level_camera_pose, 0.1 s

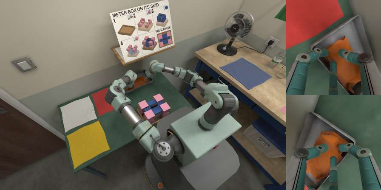R 42 915 875, -21 90 38, 44 43 -78, 29, tips 0 -22 146, 20 11 146, -19 11 147. L -142 922 771, -22 90 37, -44 -43 78, 27, tips 0 22 147, 19 -11 146, -18 -11 146. Base. Camera 993, 0 81 59, 100 0 0
R511729469479590538544543422029t500500500i500500500m500500500 L465731443478590537456457578027t500500500i500500500m500500500 B500500500

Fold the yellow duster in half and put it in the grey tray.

R511727468479590538544543422032t500498500i501500500m499501500 L465729442478590537456457579031t500502500i501500500m498498500
